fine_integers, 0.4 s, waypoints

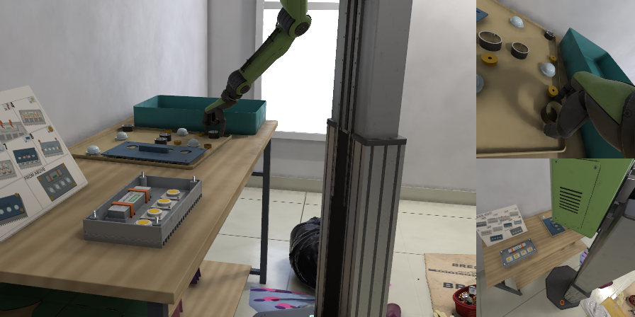R 208 -567 25, 0 1 -100, 66 -76 0, 32, tips 15 15 124, 15 79 125, 6 44 74, -10 40 66. Base. Camera 491 1225 461, -20 -94 -28, -98 20 2
20751,-56657,2496,-29397,-10971,-95,3185,1500,1451,12415,1536,7877,12494,637,4396,7417,-983,4014,6608,0,0,0

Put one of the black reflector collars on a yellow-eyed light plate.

20748,-56672,2504,-29377,-10968,-82,2237,1511,2241,12427,1532,7197,12505,638,4396,7317,-983,4068,6523,-3,0,-3
